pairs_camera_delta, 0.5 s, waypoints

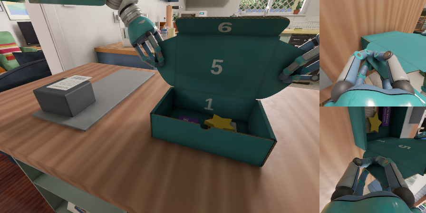R 294 -71 341, -62 51 60, -23 -85 48, 1, tips 0 -6 122, 7 0 123, 0 8 122, -8 0 123. L 0 -131 436, 53 81 26, 79 -58 19, 1, tips 0 7 122, 7 0 122, 0 -7 123, -7 0 122. Base. Head 20 31. Camera 1105, 0 -85 -52

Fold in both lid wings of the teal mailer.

R: position x=+0 y=+0 z=-1 rotation rx=-0.1 ry=-0.1 rz=+0.0 grip=-1 thumb thumb_x=+0 thumb_y=+25 thumb_z=-20 index index_x=-34 index_y=+0 index_z=-34 middle middle_x=+0 middle_y=-34 middle_z=-32 ring ring_x=+35 ring_y=+0 ring_z=-34 | L: position x=+0 y=+0 z=+0 rotation rx=+0.1 ry=+0.0 rz=+0.0 grip=-1 thumb thumb_x=+0 thumb_y=-25 thumb_z=-20 index index_x=-34 index_y=+0 index_z=-32 middle middle_x=+0 middle_y=+35 middle_z=-33 ring ring_x=+34 ring_y=+0 ring_z=-32 | base forward=+1 left=+0 turn_left=+0.0
